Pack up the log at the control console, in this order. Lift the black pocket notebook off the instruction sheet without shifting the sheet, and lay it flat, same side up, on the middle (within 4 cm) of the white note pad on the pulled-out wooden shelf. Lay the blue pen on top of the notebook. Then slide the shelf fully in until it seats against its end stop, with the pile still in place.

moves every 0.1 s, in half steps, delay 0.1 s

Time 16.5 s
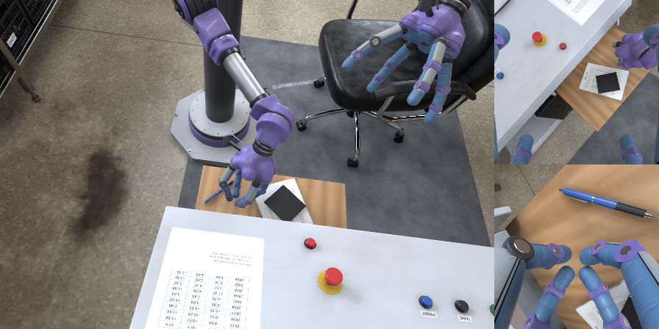C562 R511735349466584458593537499019t500478676i517500675m500517675r484500675 L587634370454567441411470535195t500610679i610500679m500390679r390500679

R490500511494534512500
R493500512493532512500m500503501
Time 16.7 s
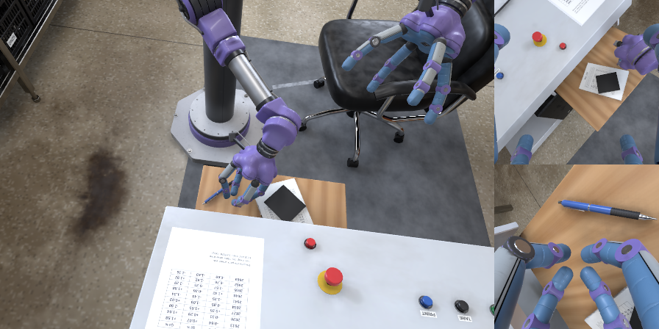C562 R509735350458582462590541487027t500475678i523500678m500522678r478500678 L587634370454567441411470535195t500610679i610500679m500390679r390500679

R498500514492524511500
R502498510493516508500
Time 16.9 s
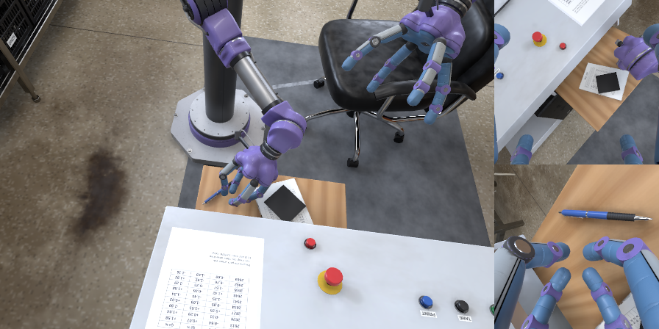C562 R508735351450579465586544475030t500475679i525500678m500525679r475500679 L587634370454567441411470535195t500610679i610500679m500390679r390500679

R502498508496508506500
hold
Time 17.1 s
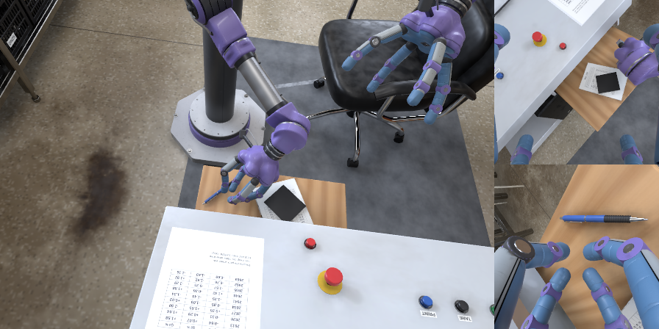C562 R508735353445576466583546468031t500475679i525500678m500525679r475500679 L587634370454567441411470535195t500610679i610500679m500390679r390500679

hold
hold
